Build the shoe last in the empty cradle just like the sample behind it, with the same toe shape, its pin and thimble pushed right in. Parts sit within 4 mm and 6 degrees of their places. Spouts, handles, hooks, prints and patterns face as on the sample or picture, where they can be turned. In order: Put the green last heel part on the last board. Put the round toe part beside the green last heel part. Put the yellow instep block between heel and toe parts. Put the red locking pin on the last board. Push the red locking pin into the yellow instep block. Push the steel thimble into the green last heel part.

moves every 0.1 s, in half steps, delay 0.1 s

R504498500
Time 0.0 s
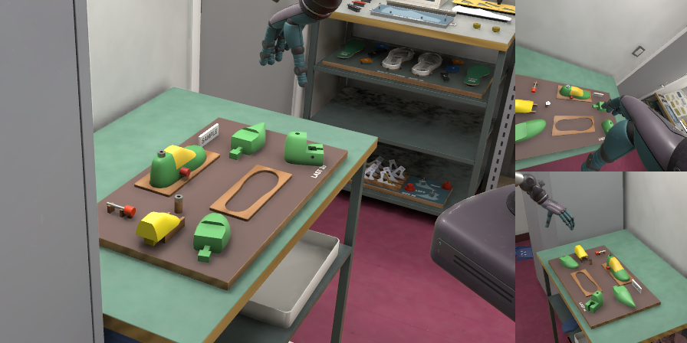C528 R521612564500600500447500585096t515488623i521606624m504606625r487607622l472604602e607523500

hold
Ri501500500r500489501l500498501
Ri502500500m501500500r500458494l502476507
Rm502500500r502436467l506446496
Rm502500500r503447447l507438468
Ri501500500r502474452l504460454
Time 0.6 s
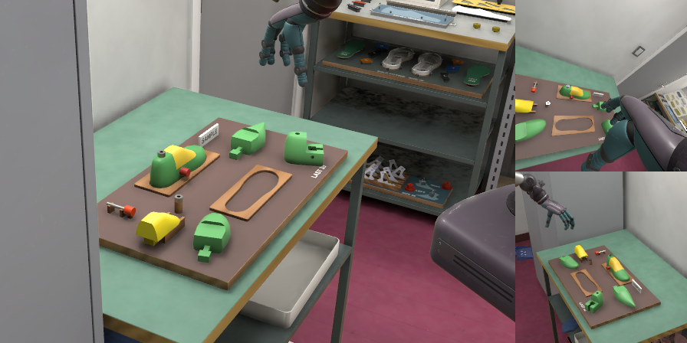C528 R521612564500600500447500585096t515488623i523605624m505606625r488565615l474580609e607523500

Rl502486464
Rl501500485
Rt500501500i500499500m500499500r500501497l501500493
R506502508500502500500t500512501i500485501m500488500
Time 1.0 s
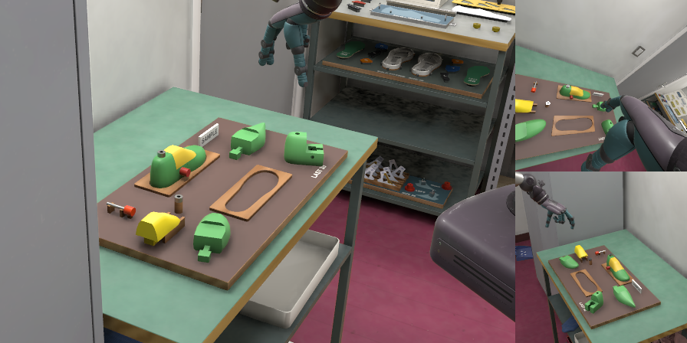C528 R521612564500600500447500585096t515488623i524605624m506606625r490539567l479538563e607523500

R510510524500506500500
R515526550500512500500t500514501i500487500m500488500
R521546574500518500500t500512500i500490500m500488500
R527564594500522500500t500506500i500495500m500488500
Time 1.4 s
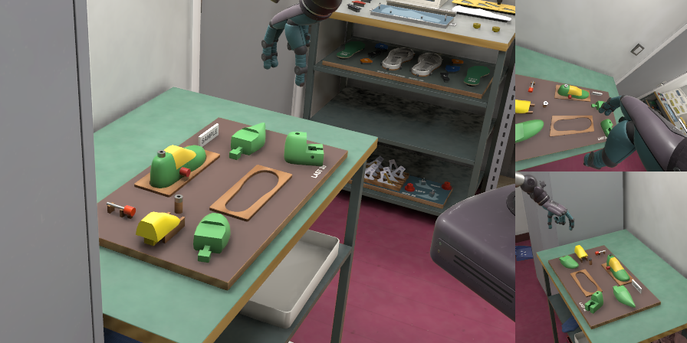C528 R522614567500600500449500586078t515500624i524591625m506595625r490540566l479539560e606524502

R529578604500524502500t500506500i500495500m500495500
R530586610500526502500t500501500i500499500
R530590610502528502500t500510500i500495500m500498500r500500499l500501499
R530592610502528500500t500501500i500499500m500499500r500500501l500501500
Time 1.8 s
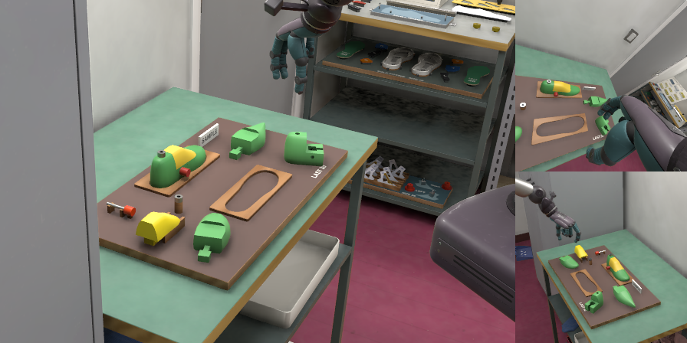C528 R525624582500600499460501592062t515508624i523584625m506586625r490540566l479539559e597527509

R530594608502530500500t500510500i500495500m500494499r500500499l500501499
R530594608502528500500t500498500i500501500m500499500r500500501l500500501
R530596608500528500500
R530596608502528500500
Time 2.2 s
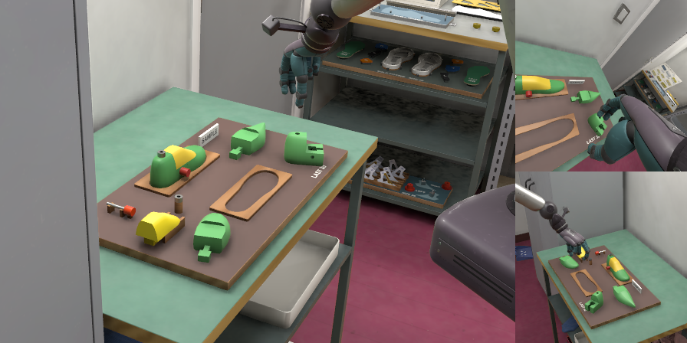C528 R530641601500600500476500597053t515514625i523581625m506582625r490540566l478539559e583537521

R531596606500528500500l501500500
R529596602502528502500
R527594598502528502500
R525584582502524500500
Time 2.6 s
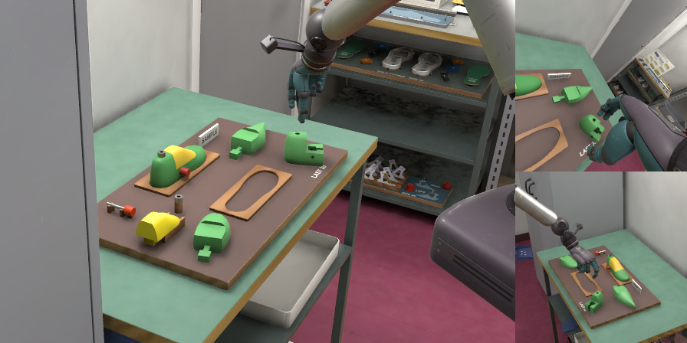C528 R533654615500600499489501599057t515511624i524583625m506583625r490540566l479539560e576546530

R519568564502518500500
R513546540500512500500
R510526522
hold
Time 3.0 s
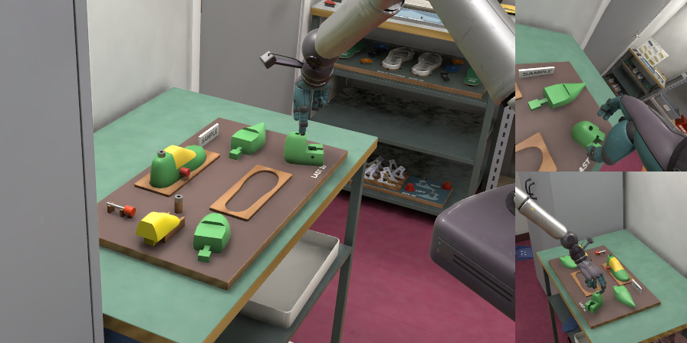C528 R536666626500600500500500600058t515511624i524583625m506583625r490540566l479539560e570556538

hold
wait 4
R504496498
hold
hold
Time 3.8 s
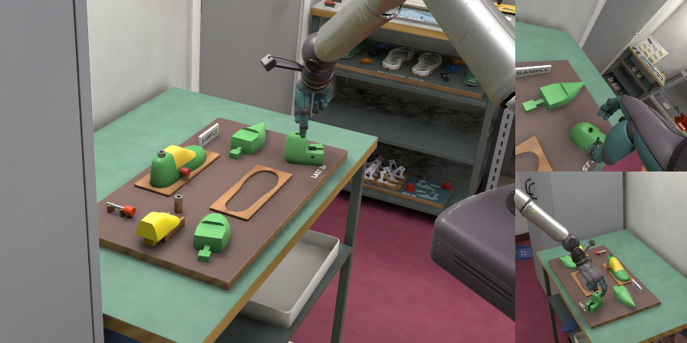C528 R537667627500600500501500600058t515511624i524583625m506583625r490540566l479539560e570558539

hold
R502500500
R502512500
R502526498
R502542498502500500500
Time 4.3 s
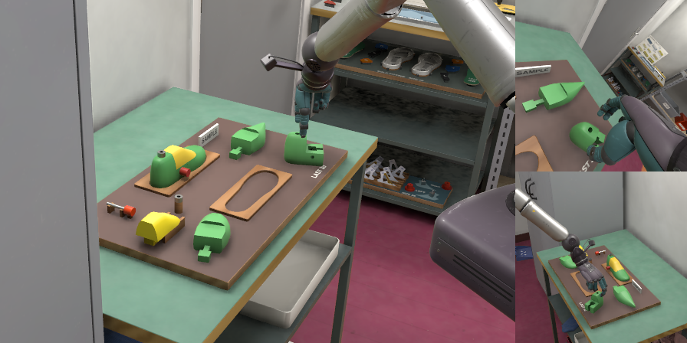C528 R537667627500600500501500600058t515511624i524583625m506583625r490540566l479539560e570558539

R502552498
R502550498
R502542498
R502526500
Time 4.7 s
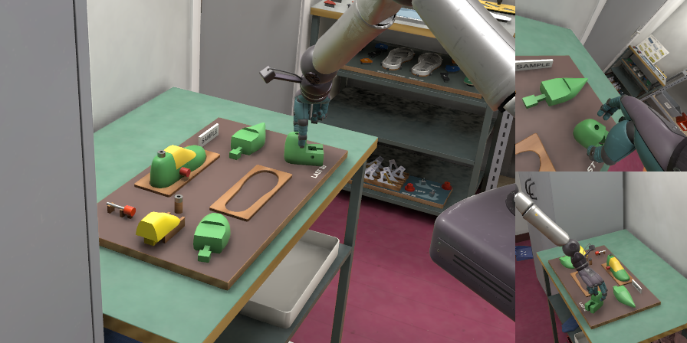C528 R537674627500600500501500600058t515511624i524583625m506583625r490540566l479539560e566563540

hold
hold
hold
hold
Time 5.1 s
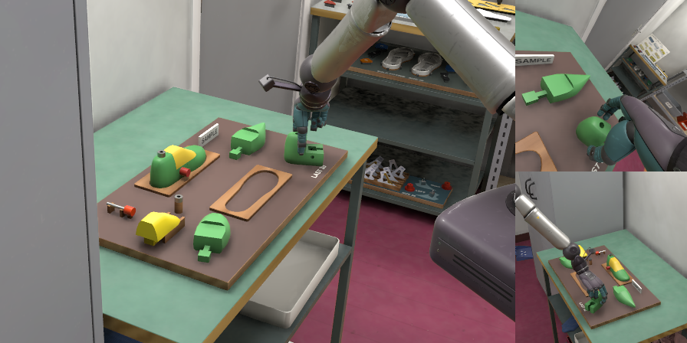C528 R537678627500600500501500600058t515511624i524583625m506583625r490540566l479539560e565565540

Rt500512500i500488500m500488500
hold
Rt500512500i500488500m500488500
Rt500499500m500498500
Rt501511498i499495499m500494498r500500499l500500499
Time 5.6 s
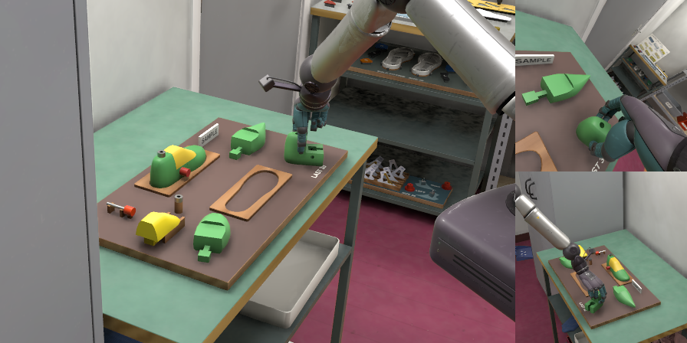C528 R537678627500600500501500600040t515518625i524573626m506574626r490540566l479539560e564565540

Rt502525494i499490497m500489496r500500497l500500497
Rt503536489i498485496m500484494
Rt503534489r500500497
R500492494500498502500t503535489i498482496m499482494r500500497l501501498
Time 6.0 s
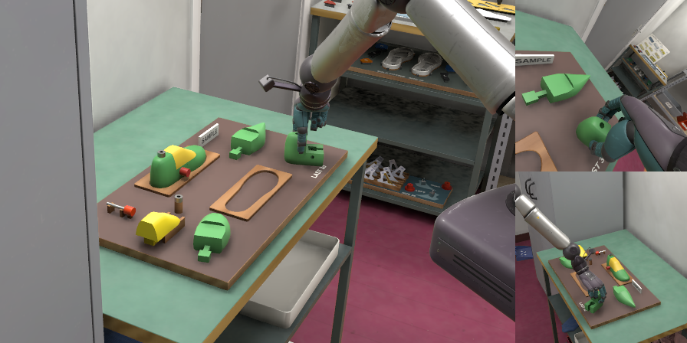C528 R537678627500600500501500600038t515520624i524571625m506572625r490540564l479539557e564565540

R496478488500492502500l501501498
R482470466500478500500i498482495r500500497l501501498
R465464436500460500500t503535488r500500497l500500498
R447470405500442500500
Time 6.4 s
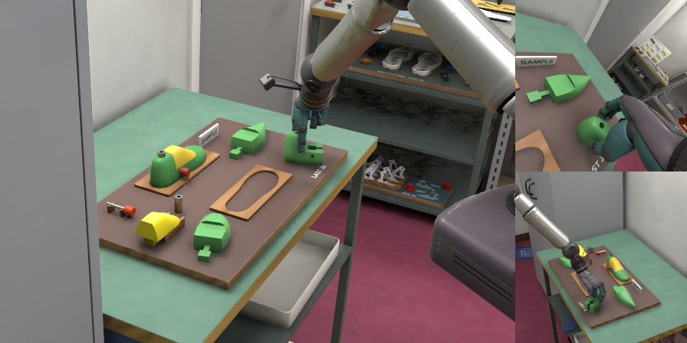C528 R536676626500600500498500600037t515520625i523571626m506572625r490540561l479540555e565563539

R434476385500430500500i499483495r500501497l500500498
R428484375500424500500
R426488371500422500500
R424492369500422500500r500501498l500501498
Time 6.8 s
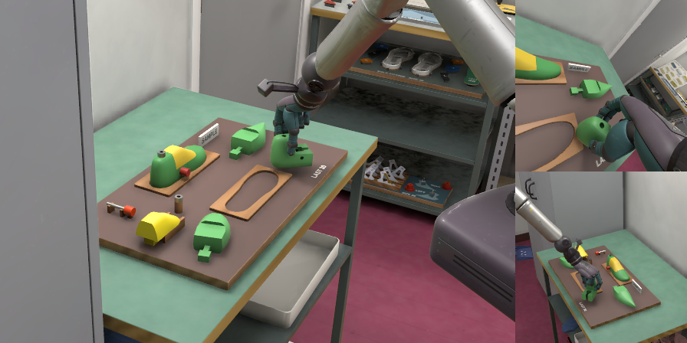C528 R527672611500600500466500594037t515520624i524571626m506572626r490541558l479540553e569555534

R426496369500422502500
R426500371500422502500
R430502375500426502500r499502499
R438506389500434502500
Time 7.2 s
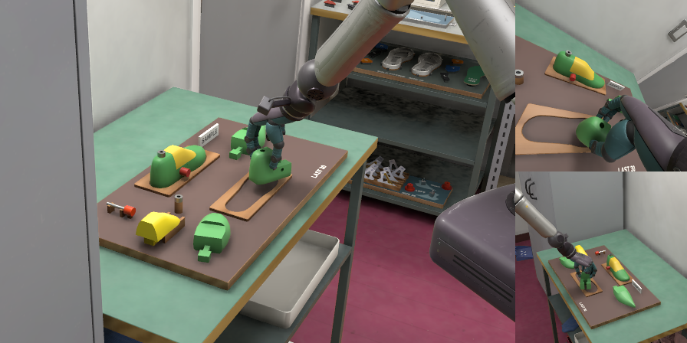C528 R515672591500600501431500572037t515520624i524571626m506572626r490542556l478541551e573550534

R451510411500446502500
R467510440500462500500
R482506466
hold
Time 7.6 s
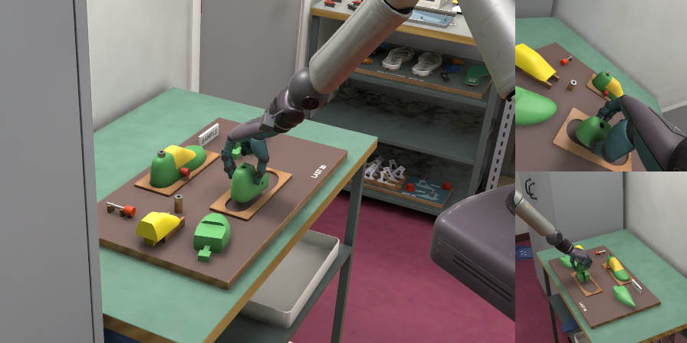C528 R506674576500600501412499547037t515520624i524571626m506572626r490543556l478541551e577551539

hold
hold
hold
hold
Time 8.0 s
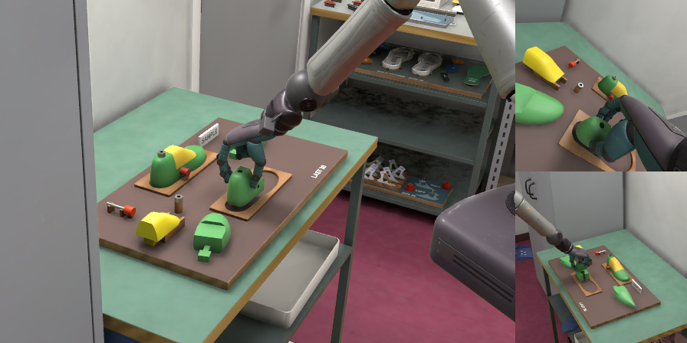C528 R505674574500600501410499544037t515520624i524571626m506572626r490543556l478541551e578552540

R502504498500498502500
R502512496
R502518496e478512494
R502520496e474514492
R502514498e480510492
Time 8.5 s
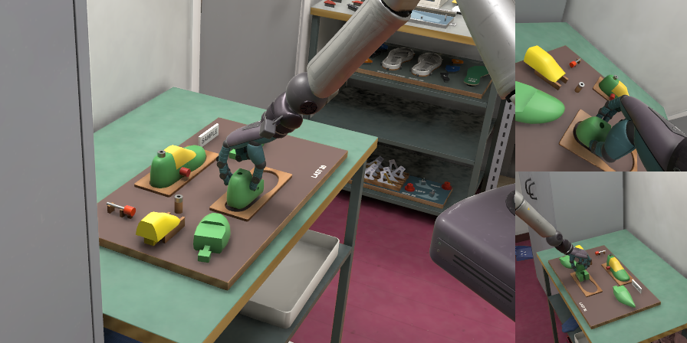C528 R504676574499600501410499543037t515520624i524571626m506572626r490543556l478541551e576553539

Re488508496
hold
hold
hold
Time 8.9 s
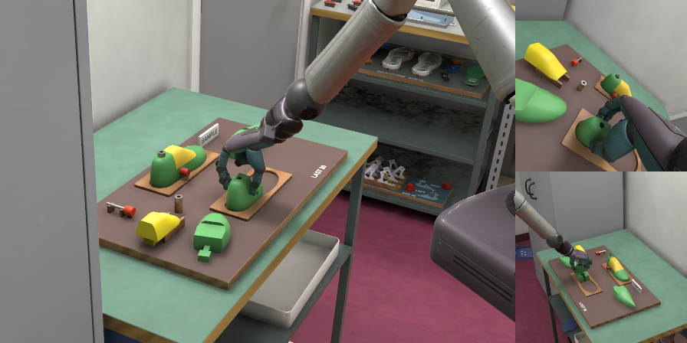C528 R504678574499600501410499543037t515520624i524571626m506572626r490543556l478541551e574553539

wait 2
R502500498t501527493i498487497m500487496
Rt500509499i499495499m500495499
Rt500499500i500501500m500501500
Rt501497500i500503500m500503500
Rt501496500i500505500m500505500
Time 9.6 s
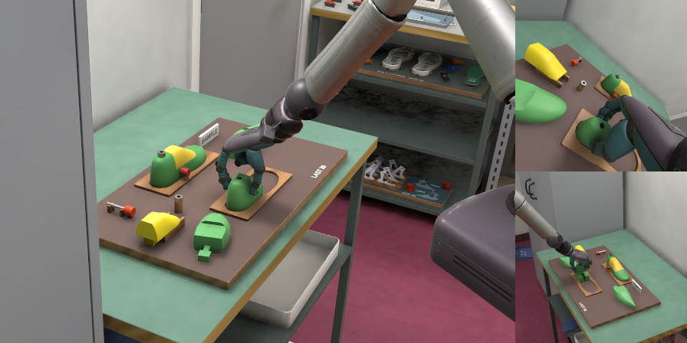C528 R504678574499600501410499543039t515518625i523572626m506573626r490543556l478541551e574553538

Rt501485499i500517499m500516499r500498504l500499504
Rt500484499i500517499m500516499l500499503
Rt500489499i500512499m500511499r500498507l501498506
Ri500504500r500500504l501499503
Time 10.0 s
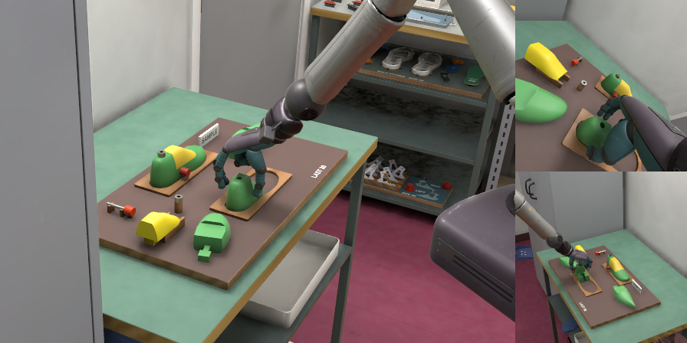C528 R504678574499600501410499543065t516507624i524586625m506586625r490542558l478541553e574553538

Rt500501500r500500503
R502494498r500500502l500500502
R500480494500498500500r500500502
R496464480500494500500r500500502
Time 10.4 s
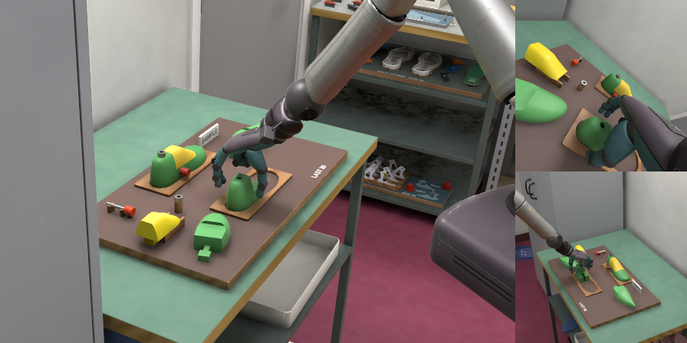C528 R504678574499600501410499543072t515503624i524590625m506590625r490541563l478539557e574553538

R487458446500488500500r500500502l501500502
R475464408500480500500
R464476373500474500500r500499501
R458486355498470498500r500499501
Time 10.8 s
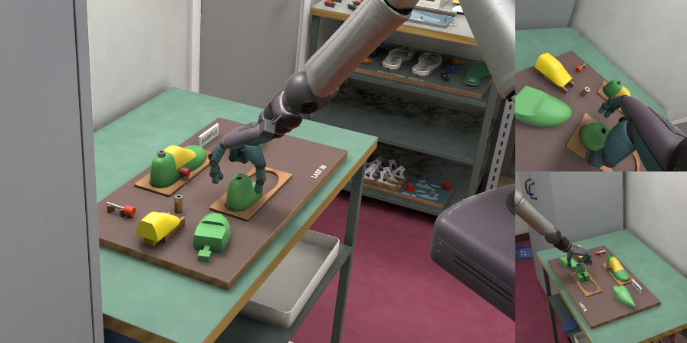C528 R502673568499600501408499538072t515504624i524590625m506590625r490541565l479539559e577550537

R458496353498470498500
R462504359498472498500
R468512382500476500500
R477516408500480500500
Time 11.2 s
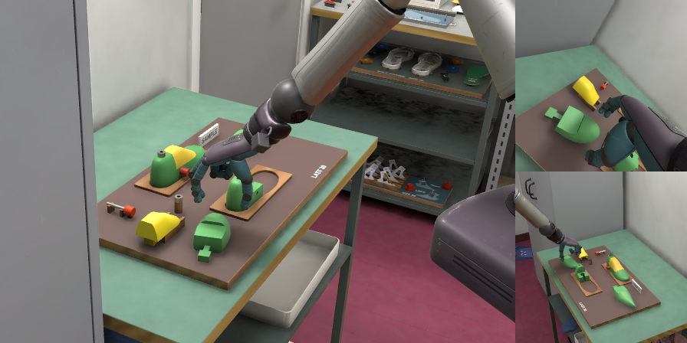C528 R496671546500600500403500524072t515504624i524590625m506590625r490540566l479539560e572548528

R487512444
hold
hold
hold
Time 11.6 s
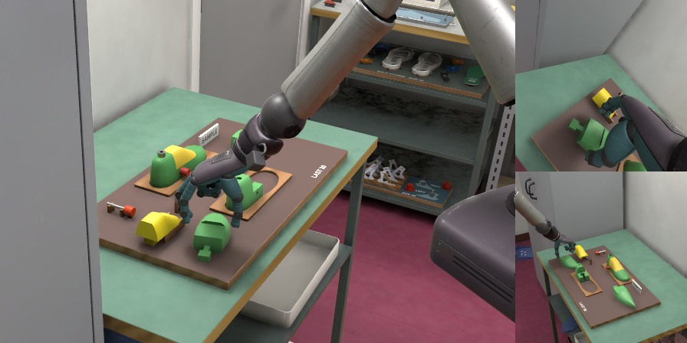C528 R492674535500600500401500515072t515504624i524590625m506590625r490540566l479539560e567548522

hold
R502512500
R500526500500500502500
R500542500e456528469
